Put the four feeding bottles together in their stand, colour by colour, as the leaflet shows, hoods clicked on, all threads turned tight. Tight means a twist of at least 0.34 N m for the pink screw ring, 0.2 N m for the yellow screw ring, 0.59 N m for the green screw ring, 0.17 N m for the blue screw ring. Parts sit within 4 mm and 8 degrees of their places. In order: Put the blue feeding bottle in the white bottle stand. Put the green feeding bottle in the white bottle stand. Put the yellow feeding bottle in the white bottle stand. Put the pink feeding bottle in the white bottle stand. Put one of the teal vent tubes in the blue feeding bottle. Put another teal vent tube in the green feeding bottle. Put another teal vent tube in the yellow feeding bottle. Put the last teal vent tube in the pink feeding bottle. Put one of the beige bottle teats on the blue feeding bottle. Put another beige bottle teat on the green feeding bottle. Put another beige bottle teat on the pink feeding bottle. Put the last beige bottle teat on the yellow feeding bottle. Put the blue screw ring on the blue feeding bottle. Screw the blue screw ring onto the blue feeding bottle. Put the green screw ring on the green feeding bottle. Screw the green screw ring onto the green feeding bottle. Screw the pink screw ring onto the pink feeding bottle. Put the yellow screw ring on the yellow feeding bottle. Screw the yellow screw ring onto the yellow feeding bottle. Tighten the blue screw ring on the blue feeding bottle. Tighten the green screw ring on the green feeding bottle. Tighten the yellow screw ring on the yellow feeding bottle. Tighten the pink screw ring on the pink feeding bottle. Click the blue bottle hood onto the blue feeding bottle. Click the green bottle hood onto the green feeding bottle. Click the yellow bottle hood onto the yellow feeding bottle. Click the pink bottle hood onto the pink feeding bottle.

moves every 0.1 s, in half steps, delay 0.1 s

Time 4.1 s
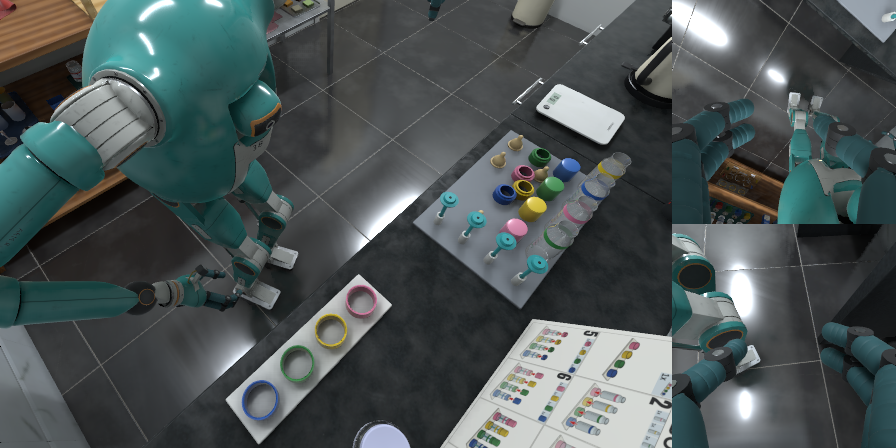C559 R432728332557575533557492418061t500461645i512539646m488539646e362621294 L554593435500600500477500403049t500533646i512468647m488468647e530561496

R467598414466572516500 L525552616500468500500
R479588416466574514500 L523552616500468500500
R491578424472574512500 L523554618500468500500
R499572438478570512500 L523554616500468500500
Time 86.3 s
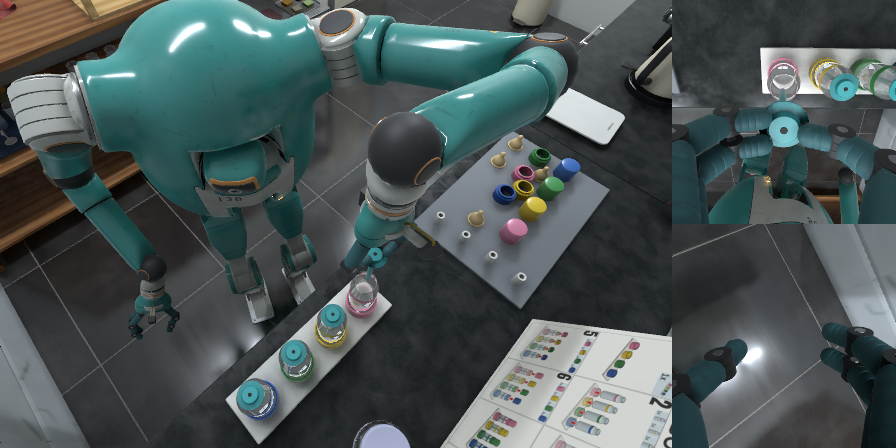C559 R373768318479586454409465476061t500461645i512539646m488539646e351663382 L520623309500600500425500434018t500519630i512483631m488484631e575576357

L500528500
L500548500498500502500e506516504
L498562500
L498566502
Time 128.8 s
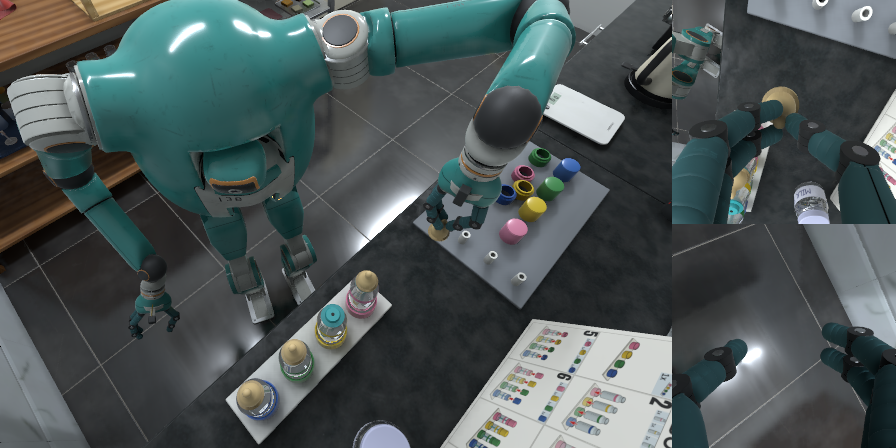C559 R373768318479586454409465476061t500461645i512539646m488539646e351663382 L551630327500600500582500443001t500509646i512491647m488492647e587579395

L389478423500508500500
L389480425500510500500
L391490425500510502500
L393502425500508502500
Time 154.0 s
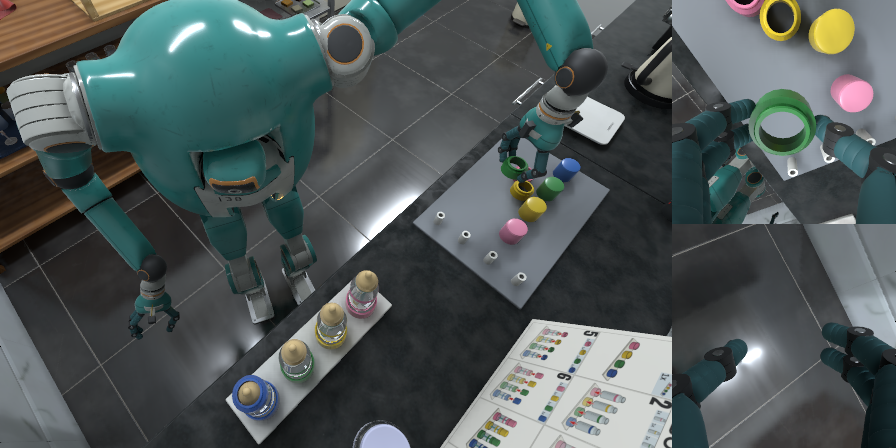C559 R373768318479586454409465476061t500461645i512539646m488539646e351663382 L602647373501600500527500404044t500531645i512470646m488470646e571563436

L397480417500458502500e528522464
L395480417500456502500
L395478415498456502500
L397478415498458504500
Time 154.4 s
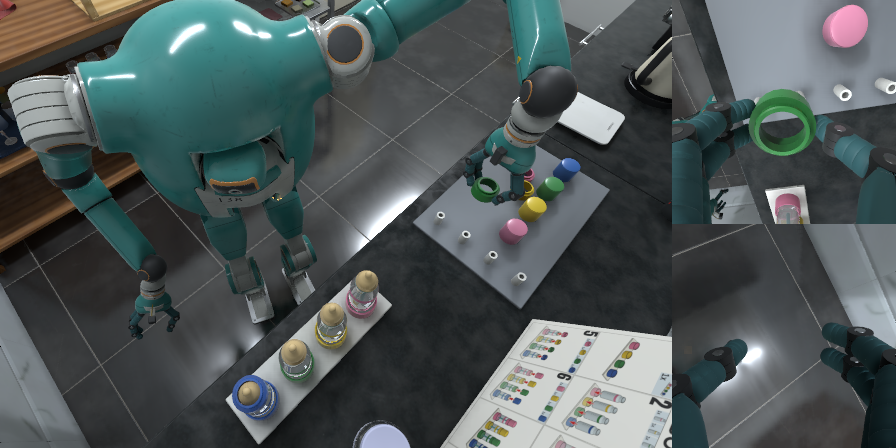C559 R373768318479586454409465476061t500461645i512539646m488539646e351663382 L576641352501600500559499420044t500531645i512470646m488470646e579570425

L397480417500458504500
L395480417500456502500e537556382
L395480415500456502500
L395478415500458502500
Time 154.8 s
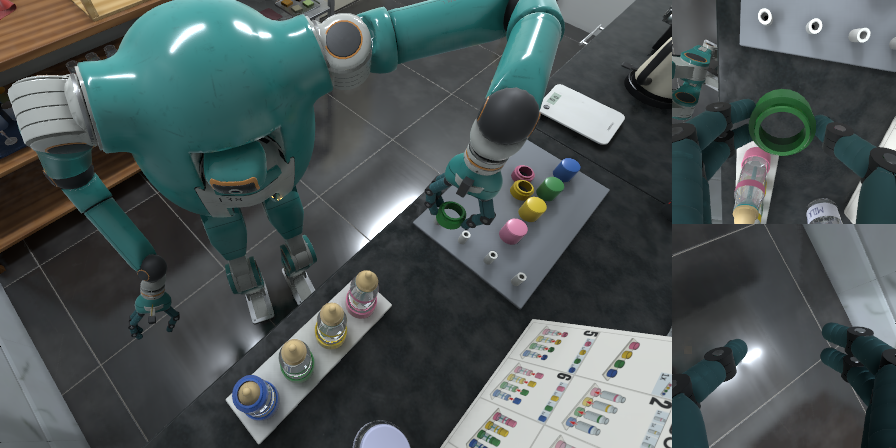C559 R373768318479586454409465476061t500461645i512539646m488539646e351663382 L557637336501600500579499439044t500531645i512470646m488470646e586580408

L395480417502458502500
L397480417500458502500
L395484417500458502500
L393488417500456502500e441498371
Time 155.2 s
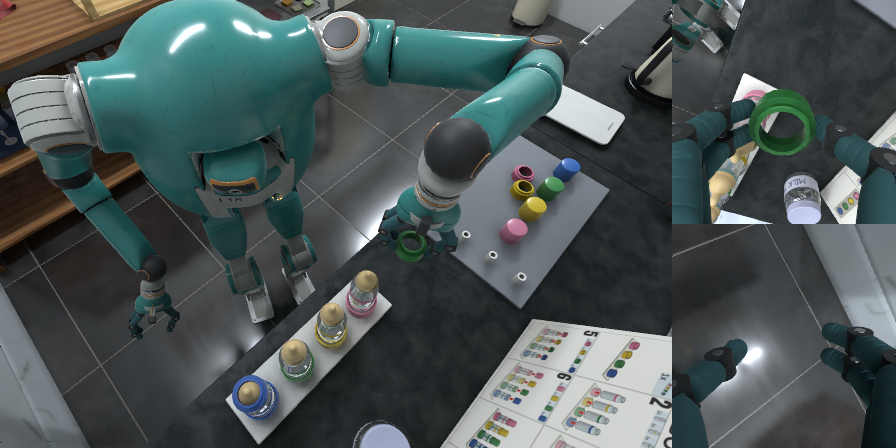C559 R373768318479586454409465476061t500461645i512539646m488539646e351663382 L535633317500600500594500467044t500531645i512470646m488470646e585587375

L395492417500458500500
L397496417500458500500
L395502417500458502500
L395502417498460502500
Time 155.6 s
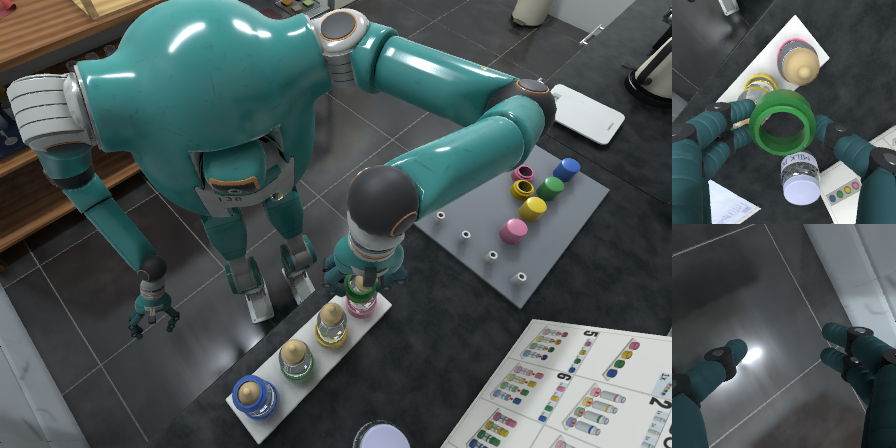C559 R373768318479586454409465476061t500461645i512539646m488539646e351663382 L512631298501600501600500499044t500531645i512470646m488470646e570587347

L403504421498462502500
L413504429498466500500
L436506449498474500500
L462510468498484502500
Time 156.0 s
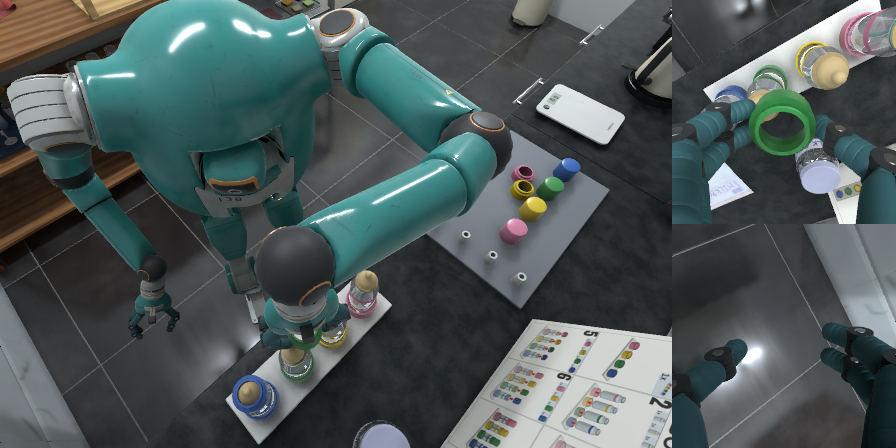C559 R373768318479586454409465476061t500461645i512539646m488539646e351663382 L492632281501600501597499525044t500531645i512470646m488470646e549586330

L486508486
L498502496
hold
hold
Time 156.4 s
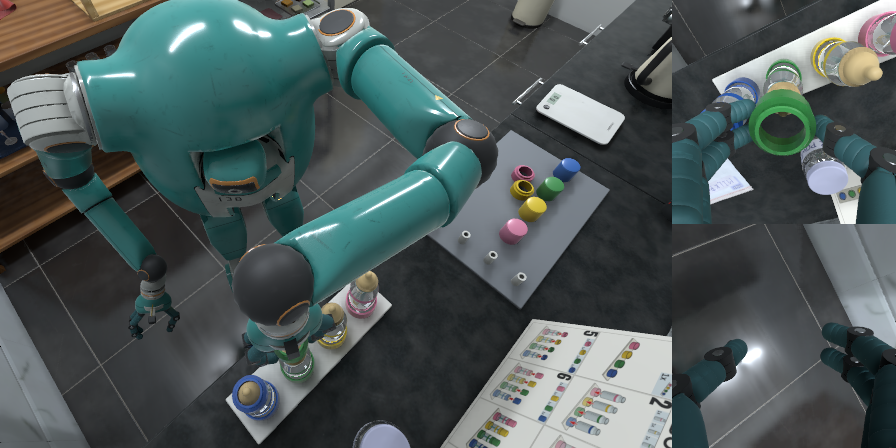C559 R373768318479586454409465476061t500461645i512539646m488539646e351663382 L489633278500600500595500530044t500531645i512470646m488470646e544586327

L500516500
L500534500502500502500
L502552500
L502556498502498500500
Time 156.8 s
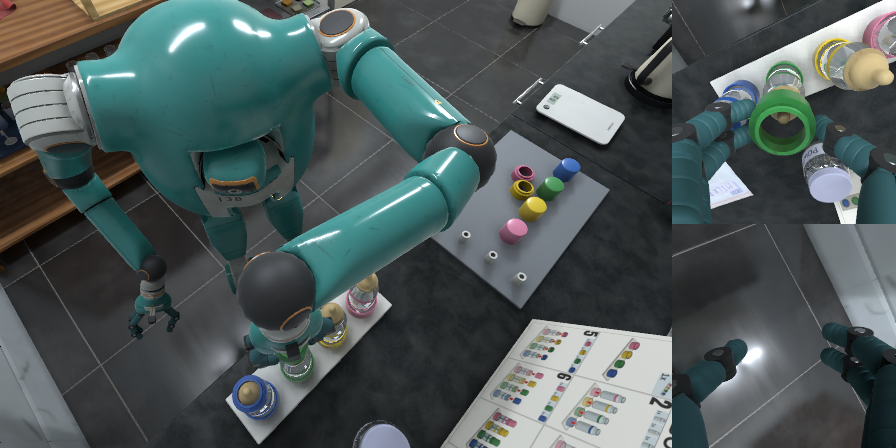C559 R373768318479586454409465476061t500461645i512539646m488539646e351663382 L489640278499600501595501530044t500531645i512470646m488470646e544590327

L500544500
L500528498
L504514496
L504504496
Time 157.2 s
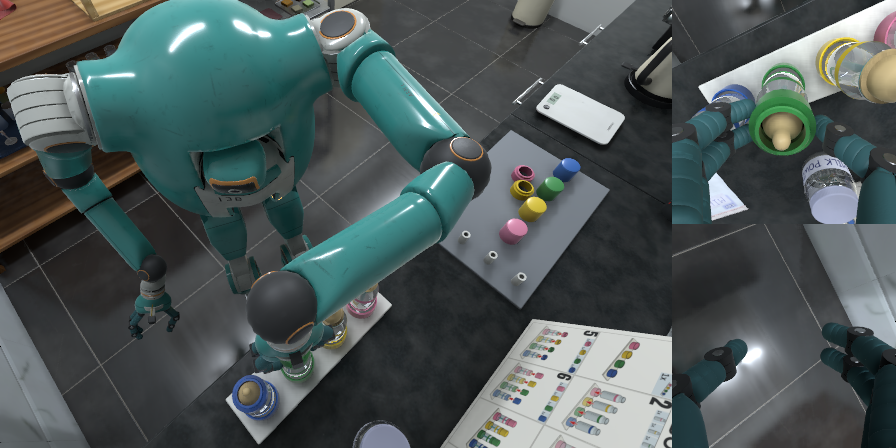C559 R373768318479586454409465476061t500461645i512539646m488539646e351663382 L489647278499600501595500531044t500531645i512470646m488470646e545594326

L498500496
L490500500
L492500506
L498500512
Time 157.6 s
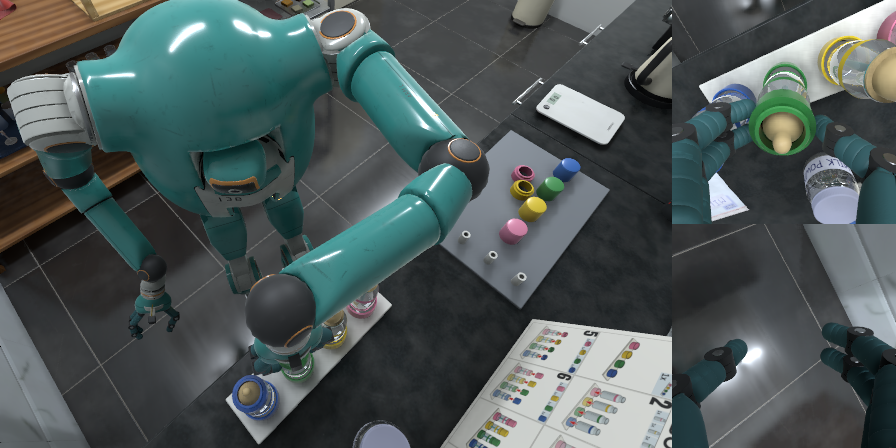C559 R373768318479586454409465476061t500461645i512539646m488539646e351663382 L488647277499600501595500531044t500531645i512470646m488470646e544594326

L508500508
L510498502
L504498496
L498502494
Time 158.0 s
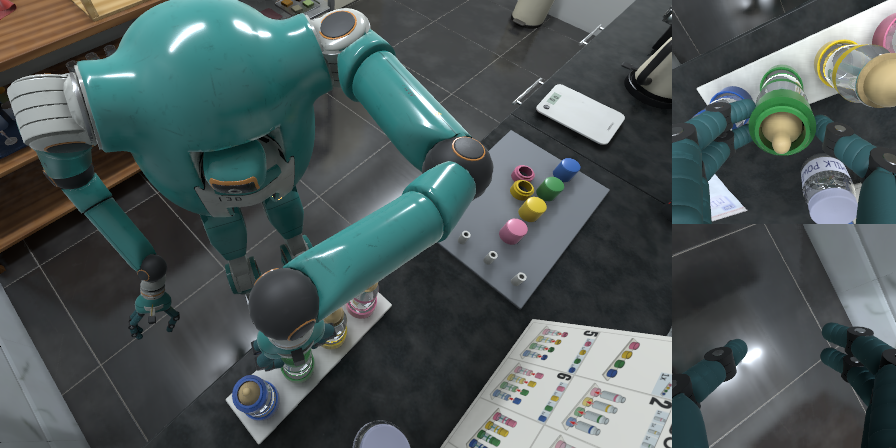C559 R373768318479586454409465476061t500461645i512539646m488539646e351663382 L489647279499600501595501531044t500531645i512470646m488470646e545594327

L496512496
L498518500
L500508500
L502500500
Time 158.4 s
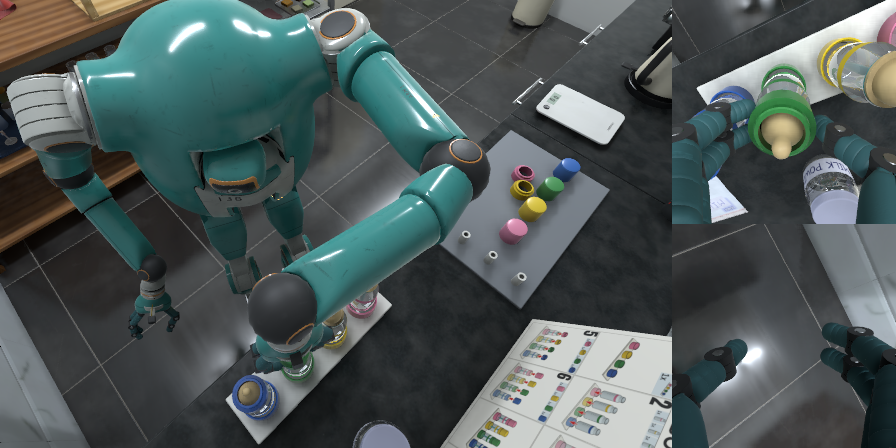C559 R373768318479586454409465476061t500461645i512539646m488539646e351663382 L489648278499600501595501531044t500530645i512469646m488470646e545595326

hold
hold
hold
L500502500500530500500
L500502500498562500500
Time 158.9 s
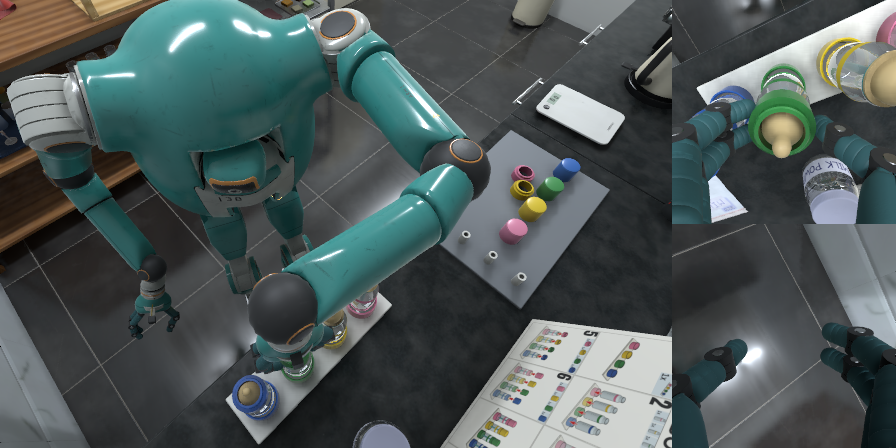C559 R373768318479586454409465476061t500461645i512539646m488539646e351663382 L489648278499600501595501531044t500530645i512469646m488470646e545595326

L500504500498588500500
L500504500498606500500
L500502500498614500500
L500502500498616502500
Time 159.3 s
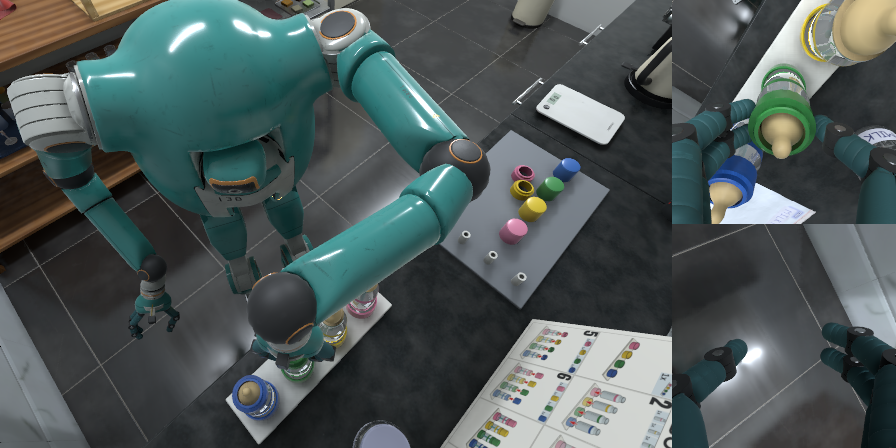C559 R373768318479586454409465476061t500461645i512539646m488539646e351663382 L489648278499600501595501470044t500530645i512469646m488470646e545595326

L502504500498614502500
L502504500498614500500
L502504500498616500500
L502504500498614500500
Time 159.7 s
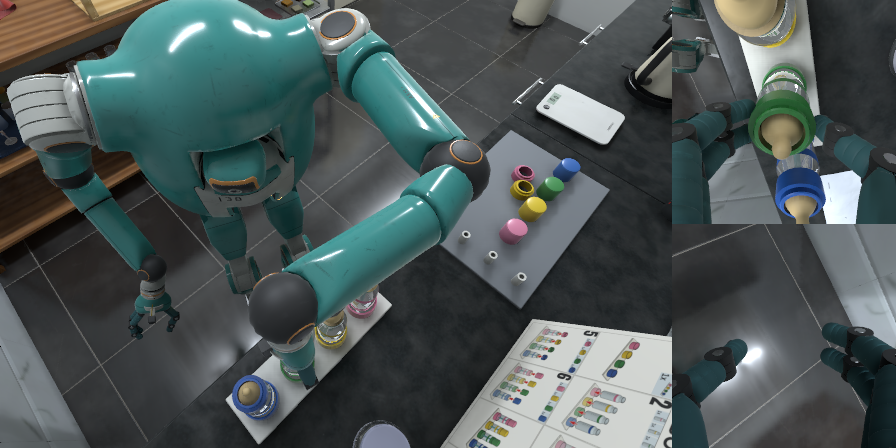C559 R373768318479586454409465476061t500461645i512539646m488539646e351663382 L489648278499600501528501404044t500530645i512470646m488470646e545595326

L502504500498614500500
L502504500498616500500
L502504500498616500500
L502504500498614502500
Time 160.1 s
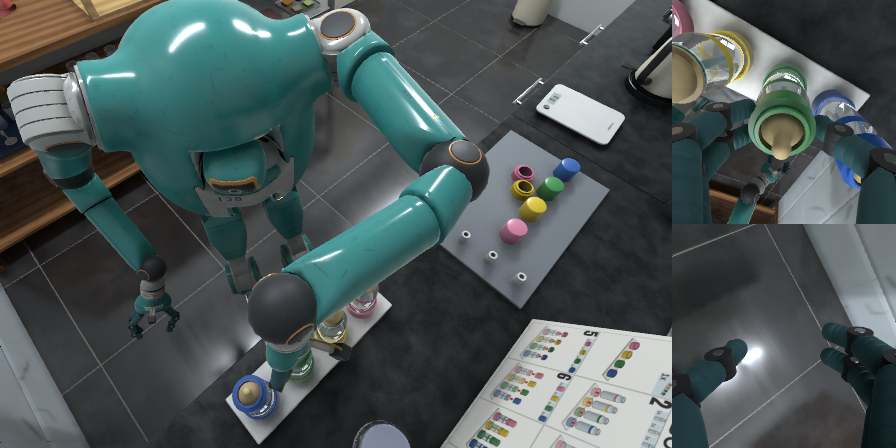C559 R373768318479586454409465476061t500461645i512539646m488539646e351663382 L489648278499600501454501411044t500530645i512470646m488470646e545595326

L500504500498614502500
L502504500498616500500
L502504500498616500500
L500504500498614500500
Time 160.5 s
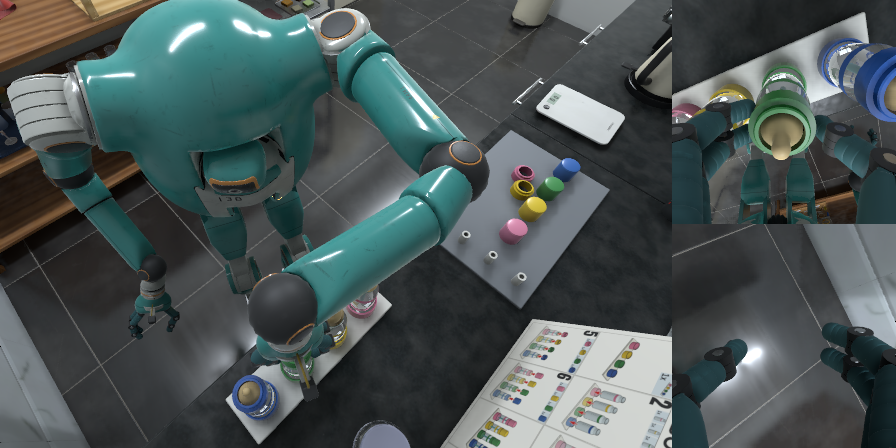C559 R373768318479586454409465476061t500461645i512539646m488539646e351663382 L489648278499600501402499478044t500531645i512470646m488470646e545595326

L500504500498614502500
L502504500498614502500
L502504500498614500500
L500504500498616500500
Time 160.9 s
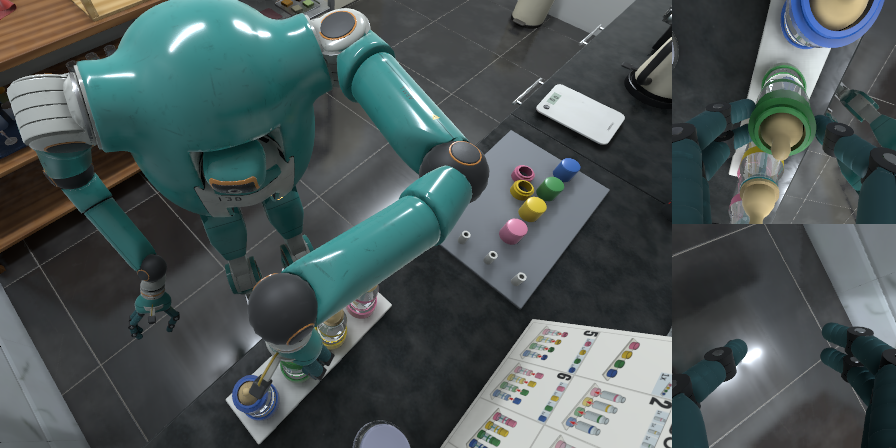C559 R373768318479586454409465476061t500461645i512539646m488539646e351663382 L489648278499600501427498568044t500531645i512470646m488470646e545596326

L500504500498616500500
L500504500498616502500
L500504500498614502500
L502504500498612500500
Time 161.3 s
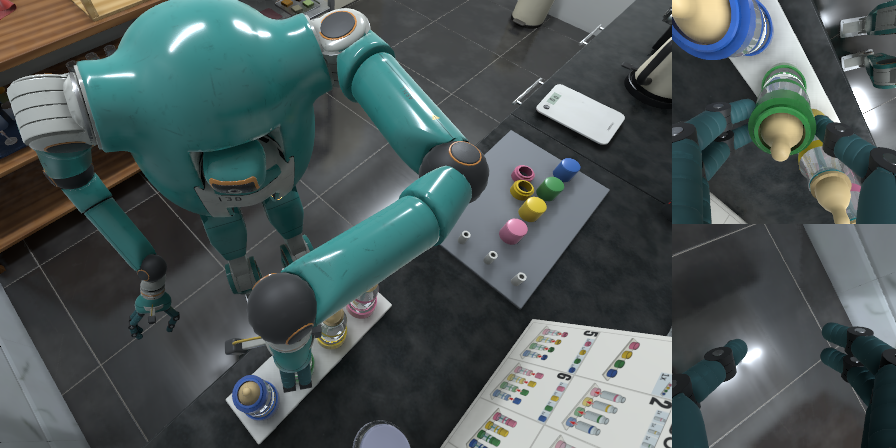C559 R373768318479586454409465476061t500461645i512539646m488539646e351663382 L489648278499600501495499600044t500530645i512469646m488470646e545596326

L502504500498594500500
L500504500500574500500
L500504500500542500500
hold
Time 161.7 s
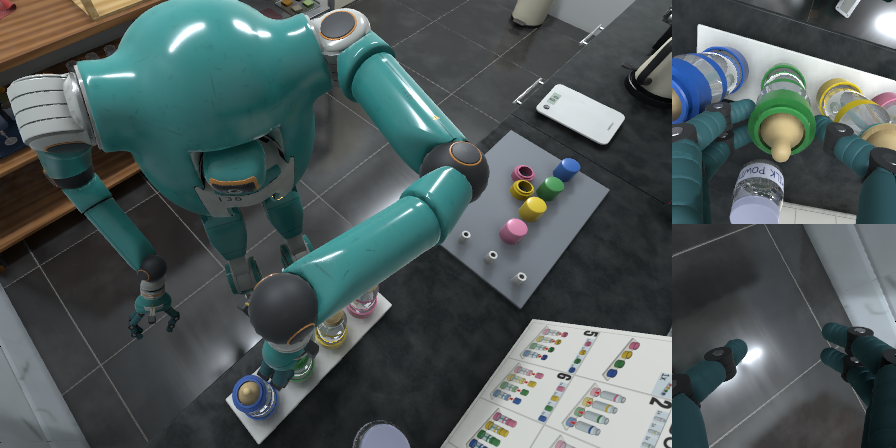C559 R373768318479586454409465476061t500461645i512539646m488539646e351663382 L489649278499600501561500579044t500530645i512469646m488470646e545596326

hold
L500502500t500487497i500511498m500510498
Lt500496499i500504499m500503499
L500500500t500501500i500499500m500499500
L500496500t500502500i500498500m500498500
L500482500t500503500i500497500m500497500
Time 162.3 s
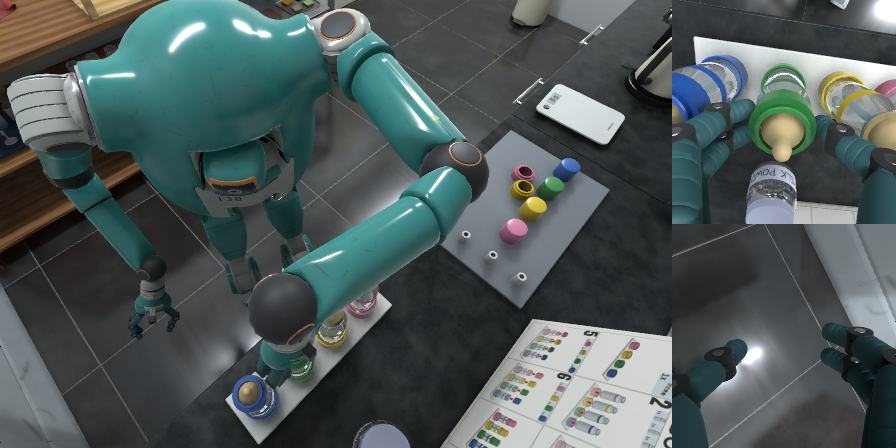C559 R373768318479586454409465476061t500461645i512539646m488539646e351663382 L489649278499600501566500575046t500532645i512469646m488469646e545596326

L500464500t500503500i500497500m500497500
L502440502500498500500i500497500
L508424506500492500500t500502500m500498500
L526442520500482500500
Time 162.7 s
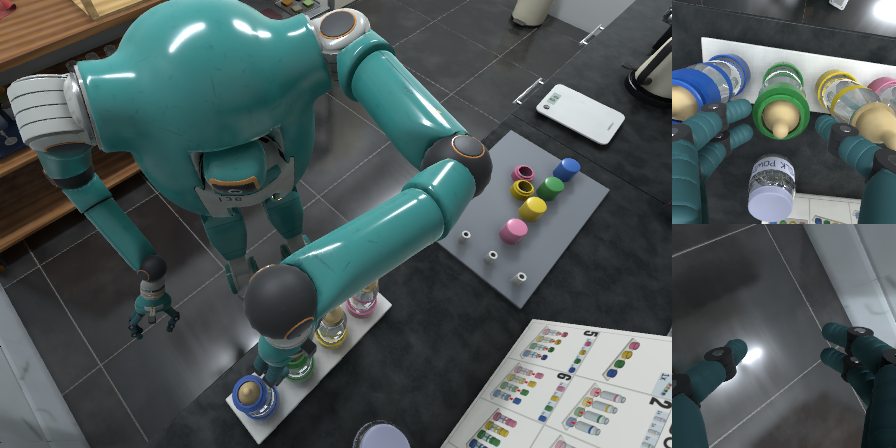C559 R373768318479586454409465476061t500461645i512539646m488539646e351663382 L489641278499600501566500575053t500535645i512465646m488466646e544592326

L550470540500470500500
L577488561502460500500
L595496575502452500500
L603500581500450500500
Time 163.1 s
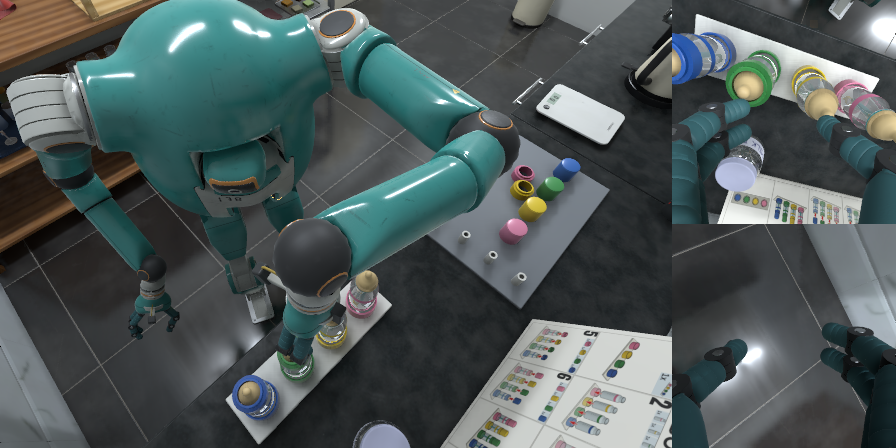C559 R373768318479586454409465476061t500461645i512539646m488539646e351663382 L499632287499600501548500588055t500536645i512464646m488465646e555587334

L605500583502450500500
L605502583502450500500t500501501
L605506583502448500500m500499501
L605512583502448500500e563486627
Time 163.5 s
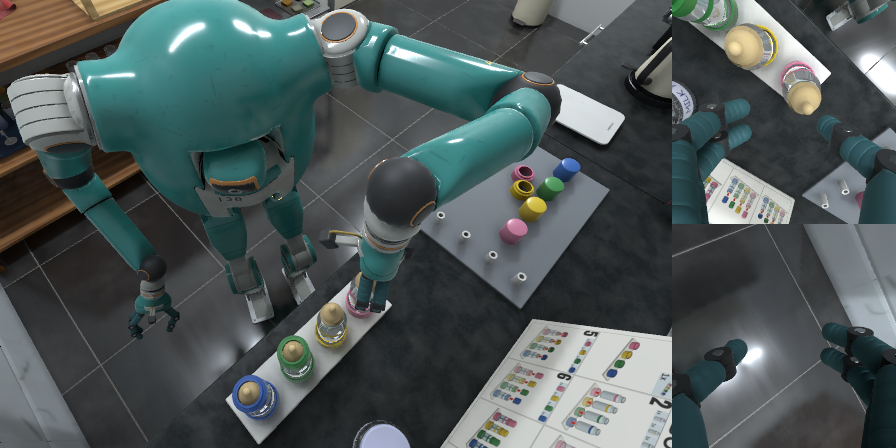C559 R373768318479586454409465476061t500461645i512539646m488539646e351663382 L525632308499600500506500600055t500537645i512464646m488465646e580587362

L603516581502450500500e549480634
L603522581502450500500e535480638
L603524583502450500500
L603528583502450498500
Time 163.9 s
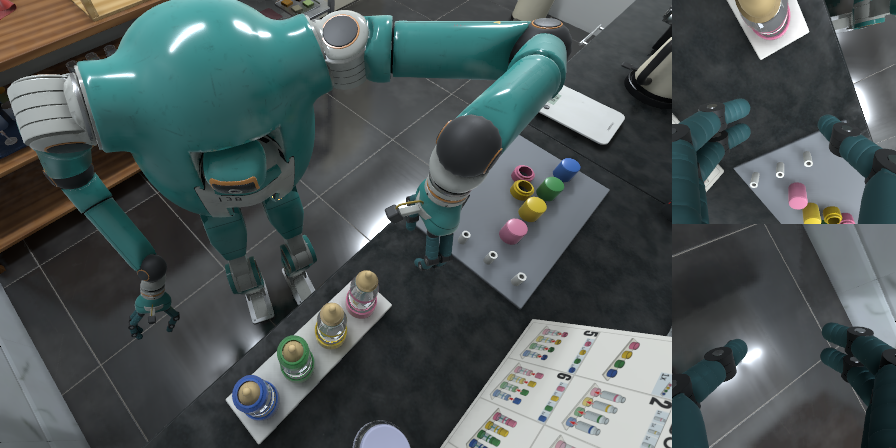C559 R373768318479586454409465476061t500461645i512539646m488539646e351663382 L544636324499600500473500596056t500537646i512464646m488464647e587584385

L603524581500450498500
L603526581500450500500
L605526583502450500500
L605526583502450498500
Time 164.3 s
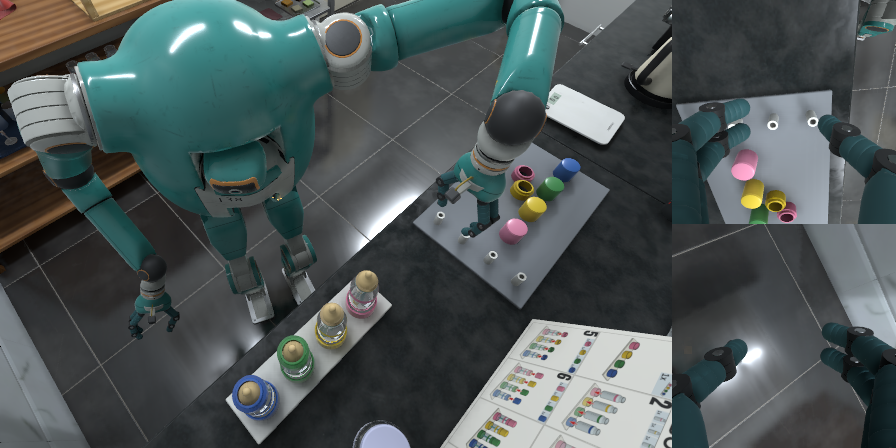C559 R373768318479586454409465476061t500461645i512539646m488539646e351663382 L569642345499600500435499576056t500537646i512464646m488464647e582574420

L603526581500450498500
L603526581500450498500e465468558
L603526583500448498500
L601530581500448500500
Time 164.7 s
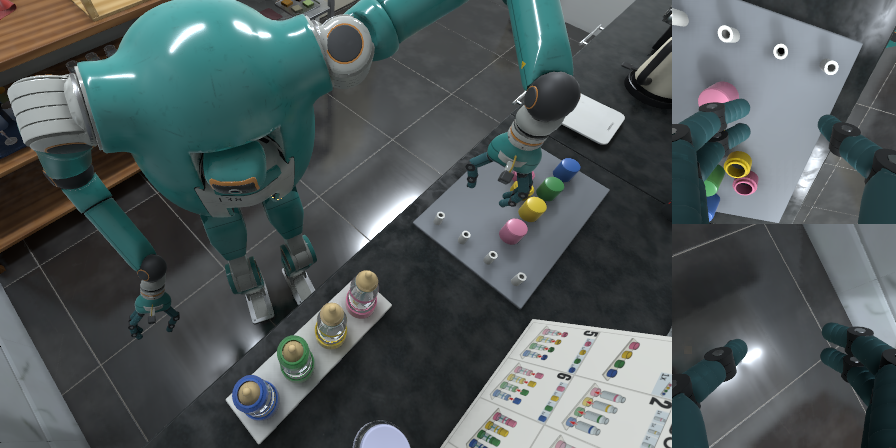C559 R373768318479586454409465476061t500461645i512539646m488539646e351663382 L588647361500600500413500549056t500537646i512464646m488464647e576567431

L599536579502450500500
L601540579502450498500
L599542579500450498500
L591542575500454498500
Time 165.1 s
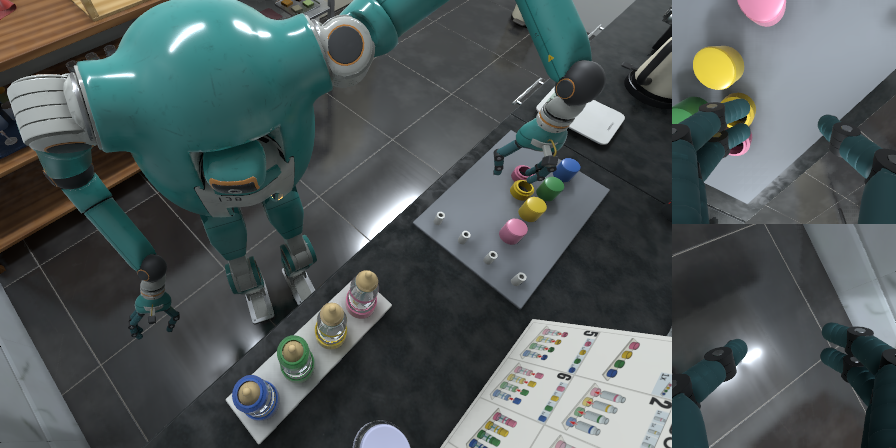C559 R373768318479586454409465476061t500461645i512539646m488539646e351663382 L613656381500600500400500507056t500537646i512464646m488464647e573565434

L583540567500460498500
L558532547500470500500
L534522528502482500500
L514512514502492498500
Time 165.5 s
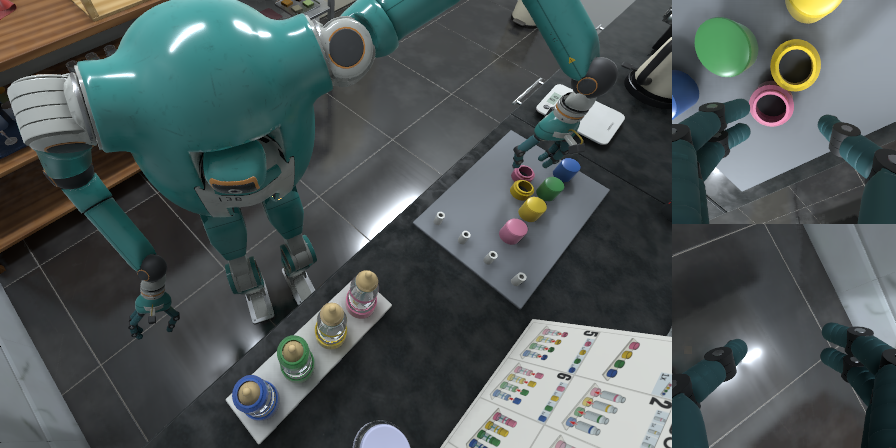C559 R373768318479586454409465476061t500461645i512539646m488539646e351663382 L627663393499600500402499482056t500537646i512464646m488464647e576568432

L504504504
hold
L500500498
hold
hold
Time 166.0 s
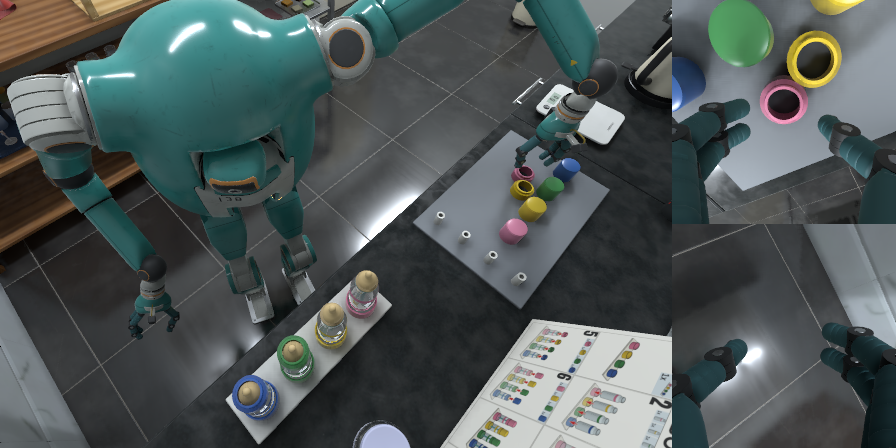C559 R373768318479586454409465476061t500461645i512539646m488539646e351663382 L629664395500600500402500478056t500537646i512464646m488464647e576569431

L498500498
hold
hold
hold
L500514500
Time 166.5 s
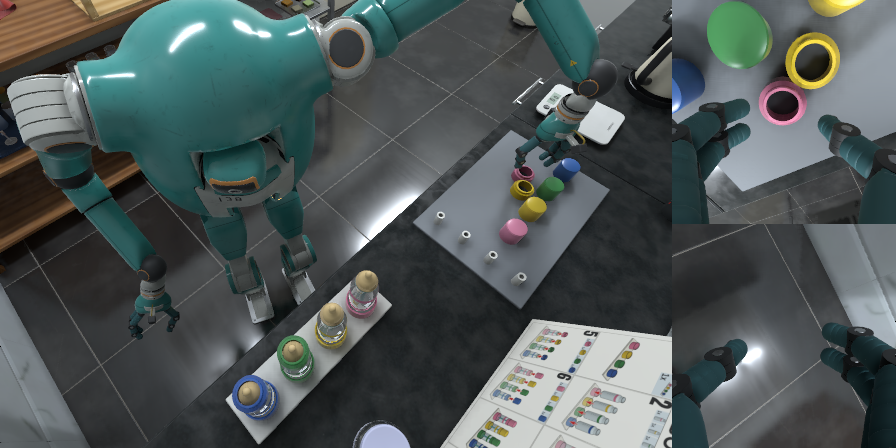C559 R373768318479586454409465476061t500461645i512539646m488539646e351663382 L629664395500600500402500478056t500537646i512464646m488464647e576569431

L500530500
L498544500
L500552502
L500544500
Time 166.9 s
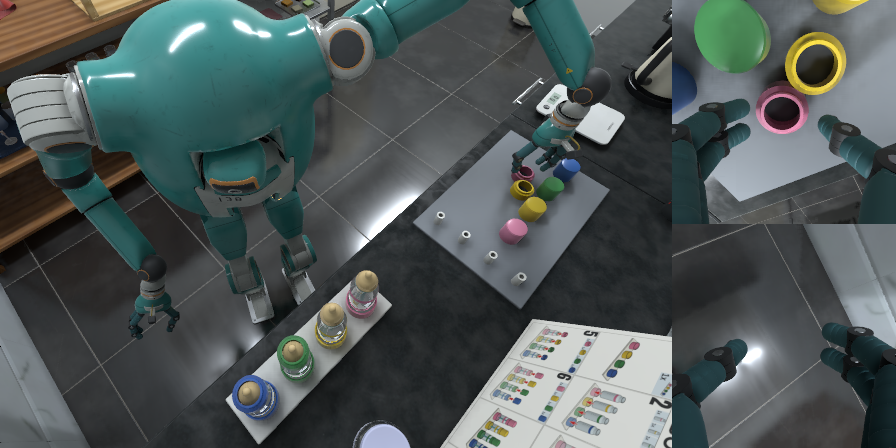C559 R373768318479586454409465476061t500461645i512539646m488539646e351663382 L629670395500600500402500478056t500537646i512464646m488464647e578571430

L500528500
hold
hold
L500500500
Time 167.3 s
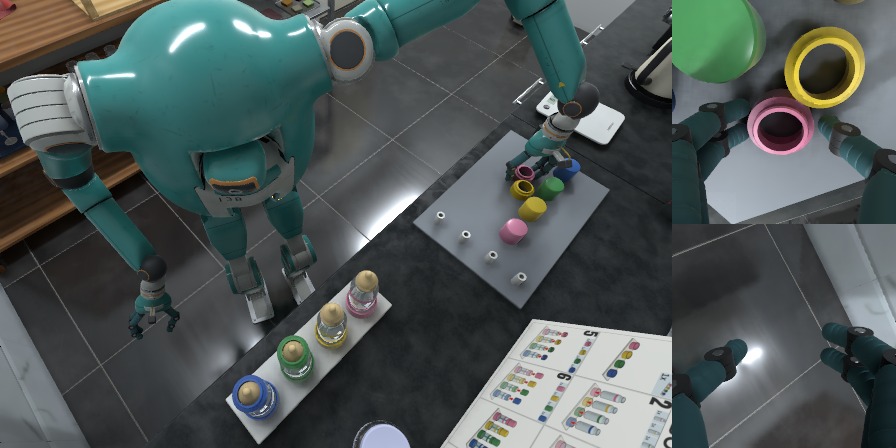C559 R373768318479586454409465476061t500461645i512539646m488539646e351663382 L629677395500600500402500478056t500537646i512464646m488464647e580573427

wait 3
Lt500495500i500505501m500505500
hold
Lt500495500i500505500m500505500
Lt500494500i500506500m500506500
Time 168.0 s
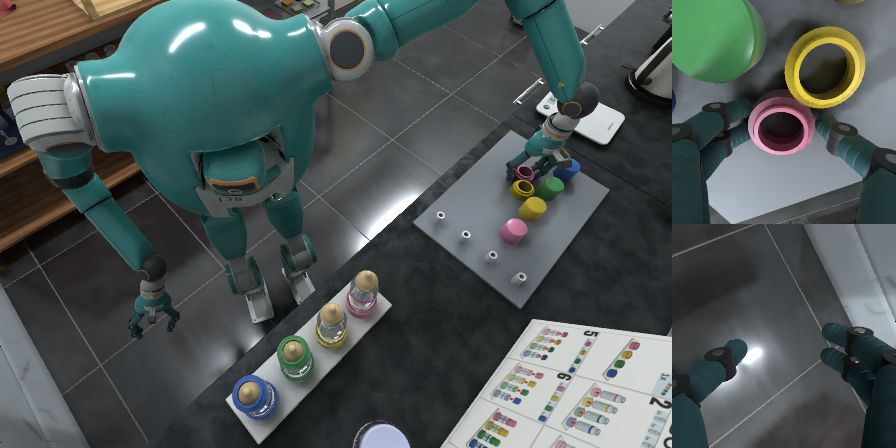C559 R373768318479586454409465476061t500461645i512539646m488539646e351663382 L629677395500600500402500478050t500534646i512467647m488467647e580573427

Lt500499500i500501500m500506500
Lt500495499i500503499m500503499
Lt500488497i500508498m500507498
Lt500481494i500513496m500512496
L500492500t500481494i500514496m500514496
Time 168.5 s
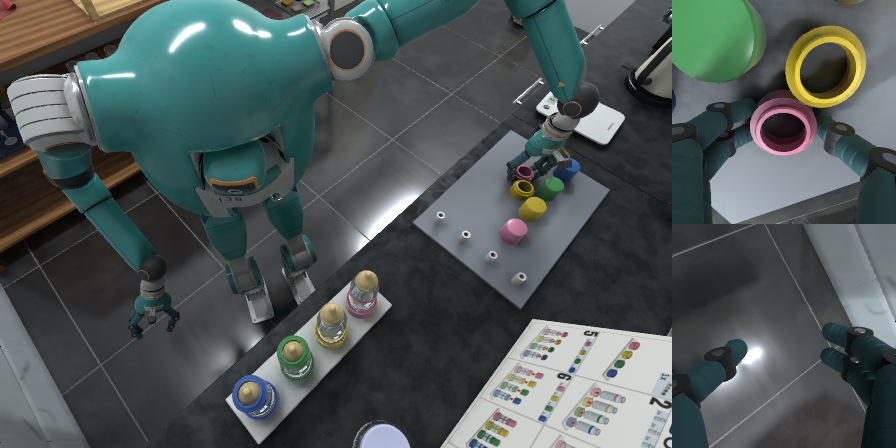C559 R373768318479586454409465476061t500461645i512539646m488539646e351663382 L629677395500600500402500478046t500532646i512470647m488469647e580573427

L500476500t500481495i500515497
L498454498500496500500t500482495i500515497m500514497
L494434496500490500500e480478526
L476430482500474500500
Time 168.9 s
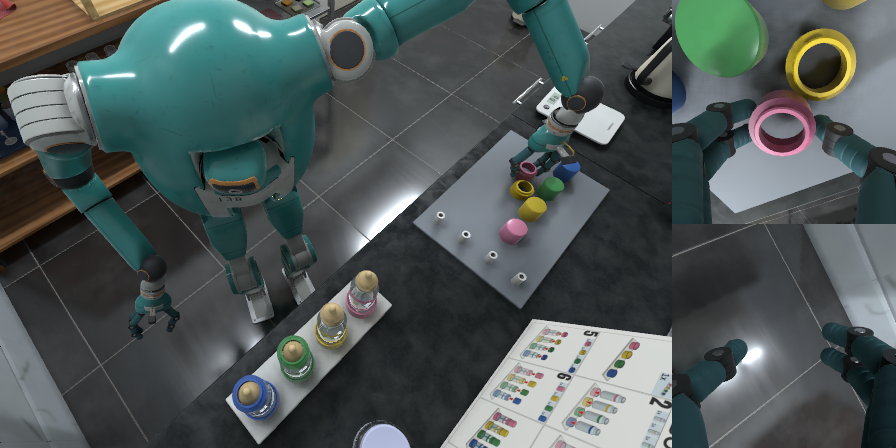C559 R373768318479586454409465476061t500461645i512539646m488539646e351663382 L629672395500600500403500477044t500531645i512470647m488470646e578571429

L450444460498456502500
L428456445498440502500
L413458433500428502500
L407458429500420502500
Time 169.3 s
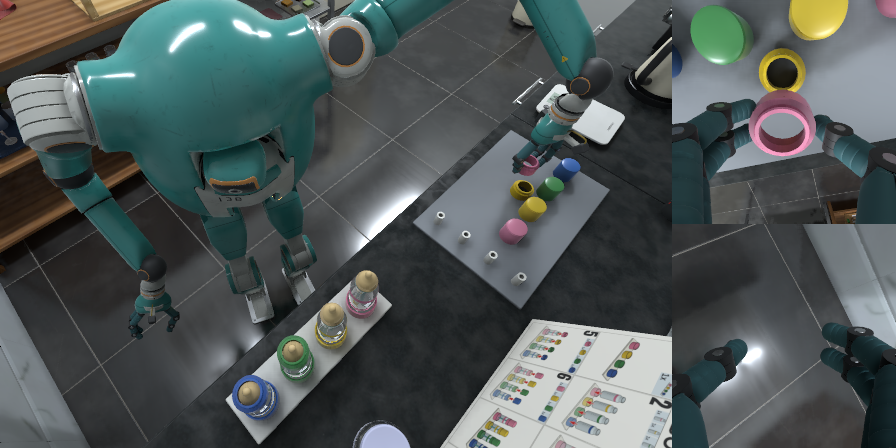C559 R373768318479586454409465476061t500461645i512539646m488539646e351663382 L619659387500600500414500449044t500531645i512470647m488470646e573565434

L407458429500418502500
L407462429500420502500
L407470429498420502500
L407474429498420502500
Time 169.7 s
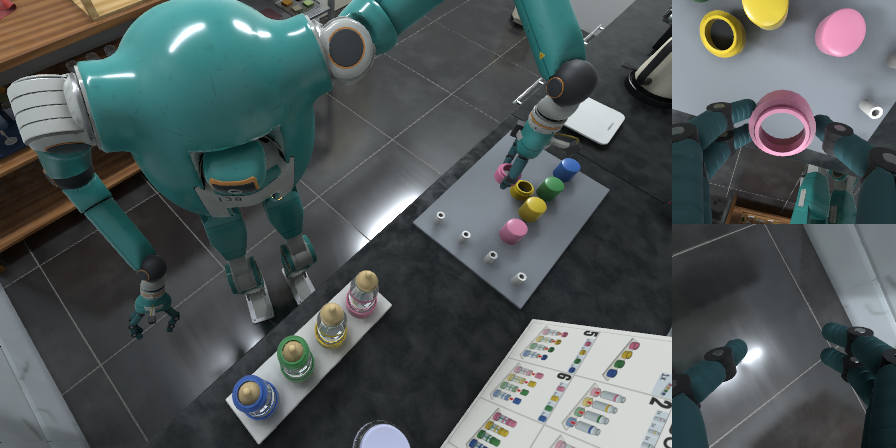C559 R373768318479586454409465476061t500461645i512539646m488539646e351663382 L599650371501600501457501410044t500531645i512470647m488470646e572562434

L407476429498422504500
L407478427500422504500
L407478429500422504500
L407476429500422502500
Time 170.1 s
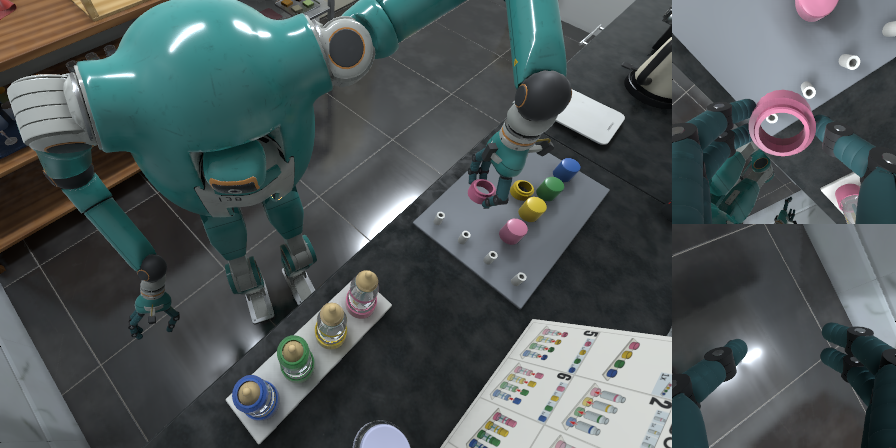C559 R373768318479586454409465476061t500461645i512539646m488539646e351663382 L579644355500600500515500401044t500531645i512470647m488470646e577567427

L409476429500422502500
L407476429500422502500
L405476429500420502500e523560378
L403476427500420502500
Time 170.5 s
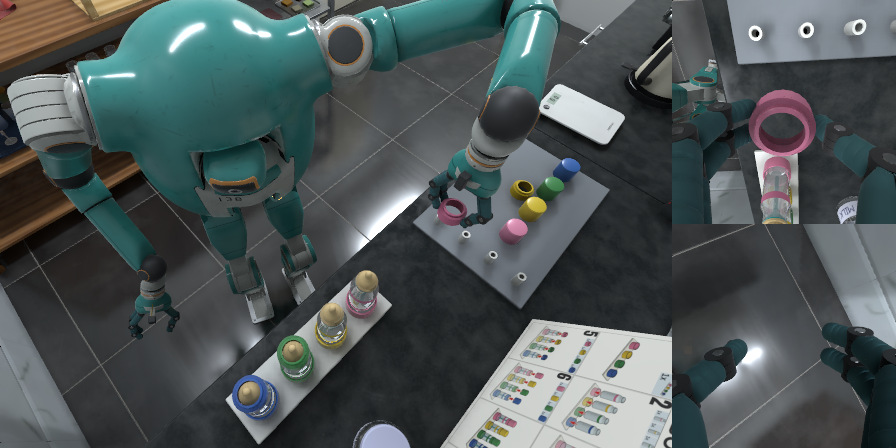C559 R373768318479586454409465476061t500461645i512539646m488539646e351663382 L559639339500600500567500426044t500531645i512470647m488470646e587582408

L401476425500418502500
L401476425502416502500
L401480427502418502500
L405488431500424502500e453490384
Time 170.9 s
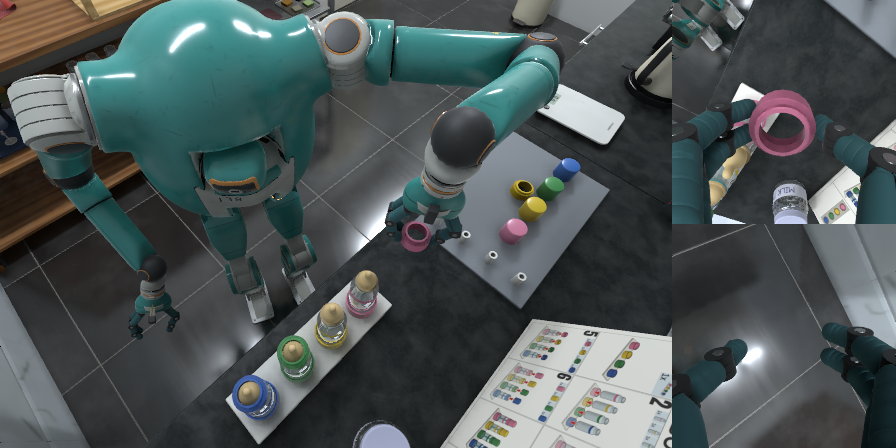C559 R373768318479586454409465476061t500461645i512539646m488539646e351663382 L538634323500600500597500478044t500531645i512470647m488470646e586590377

L421496441500438502500e457470416
L448504460500458502500e468472448
L472506480498476500500
L490504492498490500500
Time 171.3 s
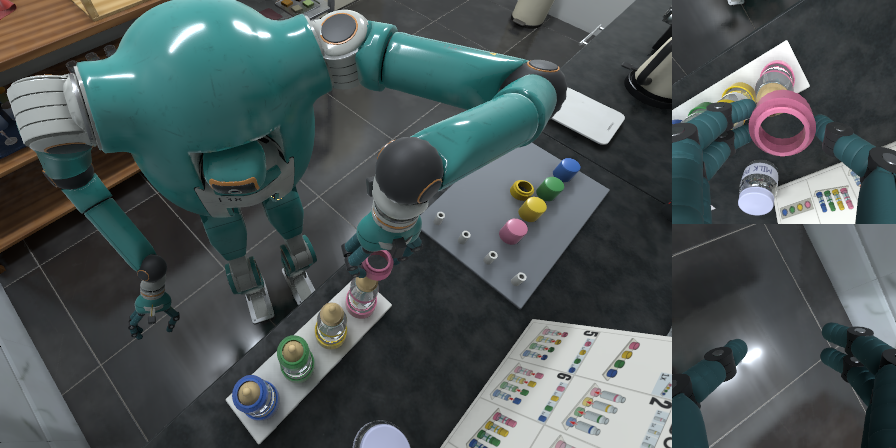C559 R373768318479586454409465476061t500461645i512539646m488539646e351663382 L522633310500600501597500523044t500531645i512470647m488470646e577586357

hold
hold
hold
hold
hold
